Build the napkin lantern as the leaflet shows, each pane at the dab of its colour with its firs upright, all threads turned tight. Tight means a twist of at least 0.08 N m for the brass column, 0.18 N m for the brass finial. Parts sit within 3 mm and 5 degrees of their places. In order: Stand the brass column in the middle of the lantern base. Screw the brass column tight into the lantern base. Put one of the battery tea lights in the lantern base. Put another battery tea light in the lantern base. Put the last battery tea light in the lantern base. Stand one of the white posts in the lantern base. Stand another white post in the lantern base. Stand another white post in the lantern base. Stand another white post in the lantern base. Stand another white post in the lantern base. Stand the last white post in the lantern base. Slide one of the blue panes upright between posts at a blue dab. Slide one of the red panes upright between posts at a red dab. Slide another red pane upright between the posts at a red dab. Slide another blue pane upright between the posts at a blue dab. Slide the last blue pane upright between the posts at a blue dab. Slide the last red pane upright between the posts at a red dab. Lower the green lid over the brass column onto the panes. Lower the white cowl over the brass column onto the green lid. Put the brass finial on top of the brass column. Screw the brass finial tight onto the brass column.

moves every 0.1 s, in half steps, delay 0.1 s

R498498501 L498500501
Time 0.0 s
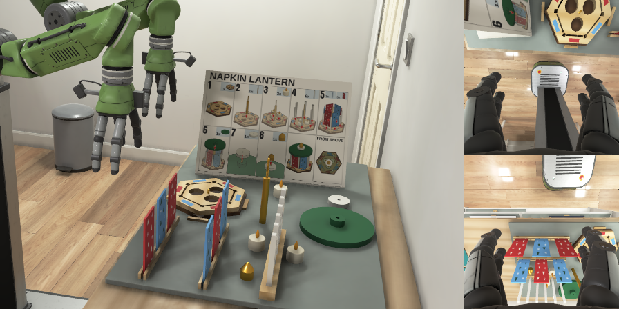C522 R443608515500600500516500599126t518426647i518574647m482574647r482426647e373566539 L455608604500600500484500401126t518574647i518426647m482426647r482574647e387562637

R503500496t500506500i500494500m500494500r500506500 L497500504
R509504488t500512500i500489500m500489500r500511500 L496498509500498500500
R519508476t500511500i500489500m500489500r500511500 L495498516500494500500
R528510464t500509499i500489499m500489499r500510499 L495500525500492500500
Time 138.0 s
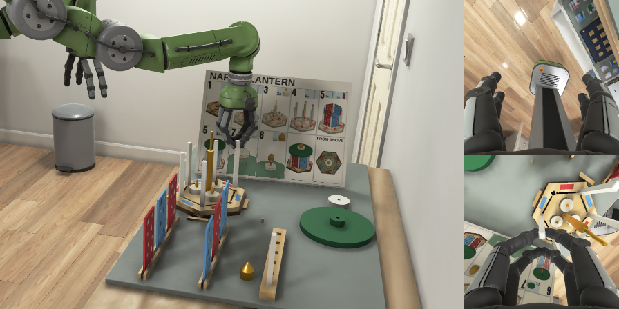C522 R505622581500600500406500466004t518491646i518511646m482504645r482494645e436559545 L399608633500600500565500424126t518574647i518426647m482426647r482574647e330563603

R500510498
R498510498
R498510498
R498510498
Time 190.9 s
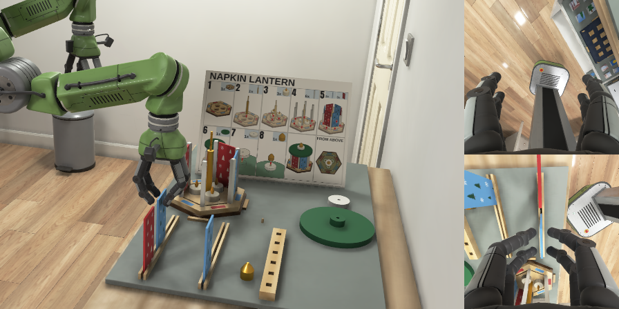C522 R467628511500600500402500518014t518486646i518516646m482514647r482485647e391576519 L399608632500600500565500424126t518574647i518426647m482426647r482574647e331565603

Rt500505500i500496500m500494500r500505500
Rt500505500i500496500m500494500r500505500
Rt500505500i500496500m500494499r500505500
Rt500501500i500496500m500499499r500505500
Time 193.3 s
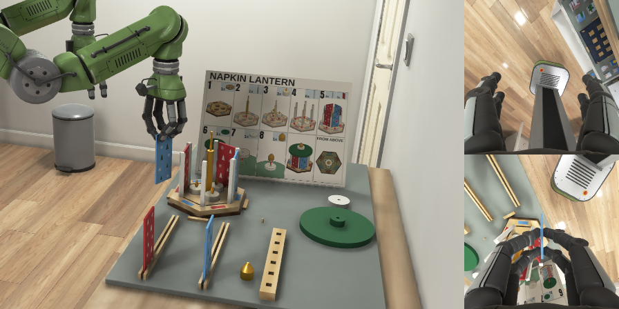C522 R463614569500600498421501562000t518494646i518508646m482508647r482493646e402574531 L399608633500600500565500424126t518574647i518426647m482426647r482574647e331565603

R525510585504536499500
R537510569504538499500
R544510551502538500500
R549510536502536500500
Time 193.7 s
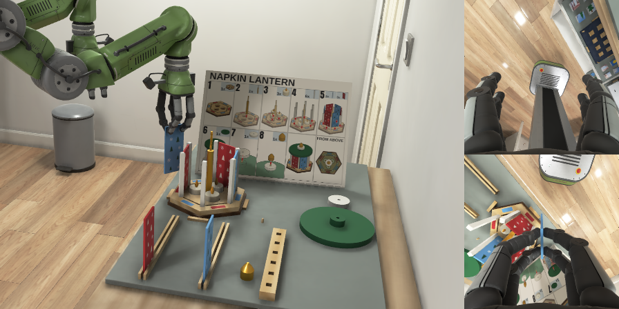C522 R469616586500600499441501581000t518494646i518508646m482508647r482493646e412573541 L399608633500600500565500424126t518574647i518426647m482426647r482574647e331565603

R553510521502534500500
R552510505502530500500
R544508494502524498500
R529506491502514498500
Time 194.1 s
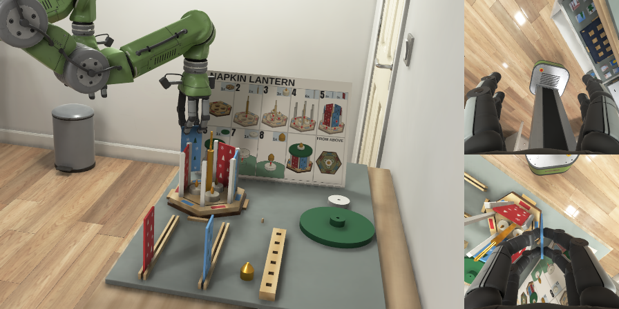C522 R479619591499600499460500592000t518494646i518508646m482508647r482493646e419572545 L399608633500600500565500424126t518574647i518426647m482426647r482574647e330565603

R514502489502506498500
R505504493
R499506496
R498506498500500500500
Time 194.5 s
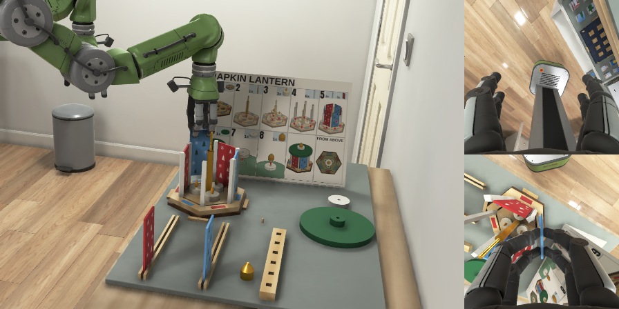C522 R483620589500600500466500594000t518494646i518508646m482508647r482493646e421572545 L399608633500600500565500424126t518574647i518426647m482426647r482574647e330565603

R498504498
R500504498
R500504498
hold
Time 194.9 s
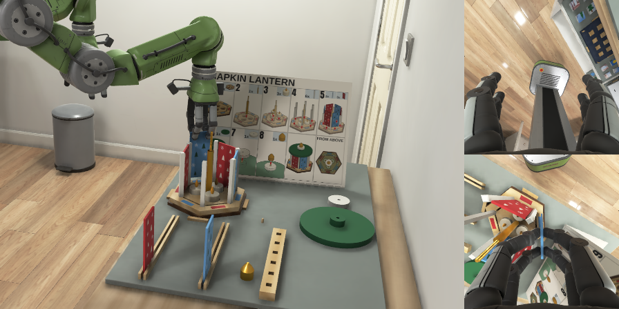C522 R483622589500600500466500594000t518494646i518508646m482508647r482493646e421572545 L399608633500600500565500424126t518574647i518426647m482426647r482574647e330565603

hold
R498498500
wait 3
R499500496
R501500492
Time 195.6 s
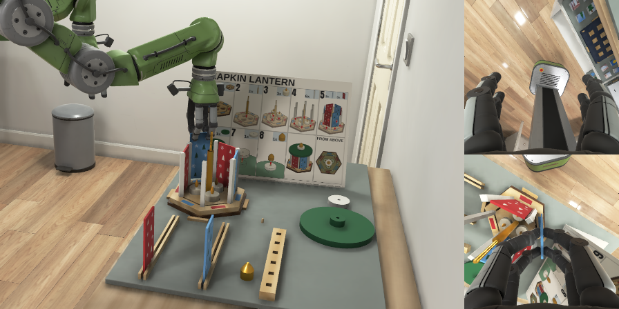C522 R483622589500600500466500594000t518494646i518508646m482508647r482493646e421572545 L399608633500600500565500424126t518574647i518426647m482426647r482574647e330565603

R502500489
R502500487500498500500r500519490
R502500487
R504500487500498500500
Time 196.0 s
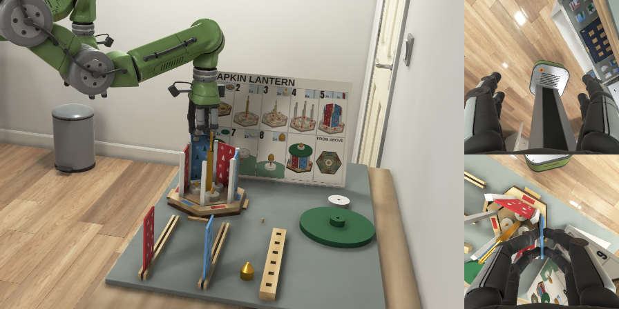C522 R484622587500600500466500594000t518494646i518508646m482507647r482493646e421572544 L399608633500600500565500424126t518574647i518426647m482426647r482574647e330565603

R504500489
R502502489500498502500
R501504492
R499508496
